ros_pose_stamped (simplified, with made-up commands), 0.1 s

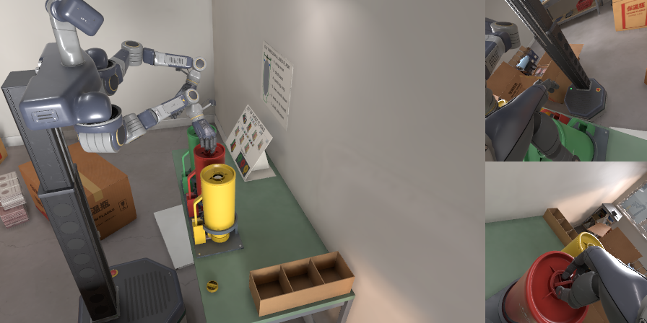R 465 100 985, 1 -4 -100, 34 -94 4, 7, tips 16 31 125, 16 62 125, 6 44 75, -10 40 66, -22 39 59. L 402 376 1049, -5 7 -100, 77 64 1, 96, tips 15 36 106, 21 -130 107, 4 -131 108, -13 -131 105, -31 -125 84. Base. Camera 177 -1103 1779, 28 77 -57, 94 -33 2
right_pose: {position: {x: 0.4650, y: 0.1004, z: 0.9851}, orientation: {x: 0.985, y: 0.171, z: 0.000, w: 0.020}}
right_gripper: {position: 0.0071}
right_thumb: {thumb_x: 0.0157, thumb_y: 0.0305, thumb_z: 0.1247}
right_index: {index_x: 0.0155, index_y: 0.0616, index_z: 0.1253}
right_middle: {middle_x: 0.0064, middle_y: 0.0437, middle_z: 0.0745}
right_ring: {ring_x: -0.0098, ring_y: 0.0402, ring_z: 0.0663}
right_little: {little_x: -0.0216, little_y: 0.0392, little_z: 0.0593}
left_pose: {position: {x: 0.4025, y: 0.3761, z: 1.0491}, orientation: {x: -0.424, y: -0.905, z: -0.024, w: 0.037}}
left_gripper: {position: 0.0960}
left_thumb: {thumb_x: 0.0148, thumb_y: 0.0361, thumb_z: 0.1064}
left_index: {index_x: 0.0211, index_y: -0.1297, index_z: 0.1069}
left_middle: {middle_x: 0.0041, middle_y: -0.1308, middle_z: 0.1081}
left_ring: {ring_x: -0.0129, ring_y: -0.1306, ring_z: 0.1049}
left_little: {little_x: -0.0307, little_y: -0.1247, little_z: 0.0837}
base: {forward: 0.0000, left: 0.0000, turn_left: 0.000}

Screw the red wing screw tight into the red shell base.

right_pose: {position: {x: 0.4633, y: 0.1003, z: 0.9917}, orientation: {x: 0.931, y: 0.364, z: 0.002, w: 0.018}}
right_gripper: {position: 0.0103}
right_thumb: {thumb_x: 0.0160, thumb_y: 0.0288, thumb_z: 0.1251}
right_index: {index_x: 0.0154, index_y: 0.0633, index_z: 0.1256}
right_middle: {middle_x: 0.0056, middle_y: 0.0436, middle_z: 0.0742}
right_ring: {ring_x: -0.0103, ring_y: 0.0403, ring_z: 0.0662}
right_little: {little_x: -0.0212, little_y: 0.0394, little_z: 0.0591}
left_pose: {position: {x: 0.4014, y: 0.3763, z: 1.0497}, orientation: {x: -0.424, y: -0.905, z: -0.024, w: 0.036}}
left_index: {index_x: 0.0210, index_y: -0.1297, index_z: 0.1068}
left_middle: {middle_x: 0.0044, middle_y: -0.1307, middle_z: 0.1075}
left_ring: {ring_x: -0.0121, ring_y: -0.1302, ring_z: 0.1050}
left_little: {little_x: -0.0307, little_y: -0.1248, little_z: 0.0842}
base: {forward: 0.0000, left: 0.0003, turn_left: 0.000}
